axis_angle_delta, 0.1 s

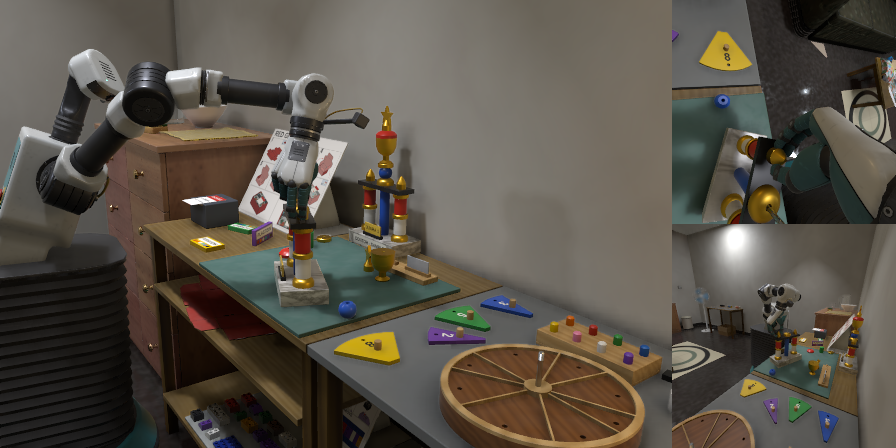R 493 -570 925, 12 35 -93, -64 -69 -34, 17, tips 14 31 125, 24 64 125, 6 61 125, -10 43 56, -22 42 51. Base. Camera 4 -1609 1210, 46 85 -27, 88 -48 0

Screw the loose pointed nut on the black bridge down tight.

position: 0.0 0.0 -0.1; rotation: 0.01 0.01 -1.00 5.5; gripper: 0.2; thumb: 0.3 1.3 -0.3; index: -0.1 -0.6 -0.1; middle: 0.0 -0.5 -0.2; ring: 0.0 0.0 0.0; little: 0.1 -0.1 0.0
base: 0.0 0.0 0.0
